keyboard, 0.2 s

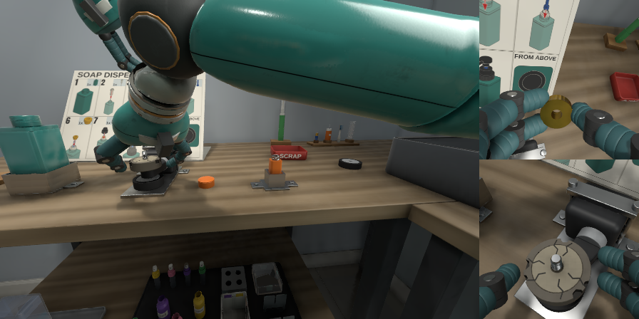R -166 91 293, -49 64 58, 76 0 65, 62, tips 0 -40 145, 12 39 146, -12 39 146. L -181 -83 413, 37 68 64, 92 -34 -17, 16, tips 0 17 146, 12 -16 146, -12 -16 146. Base. Head 24 17. Camera 148, 0 29 96, 100 0 0

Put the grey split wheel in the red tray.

R> x18 thumb 0 12 0 index 0 -12 0 middle 0 -12 0 L> x15
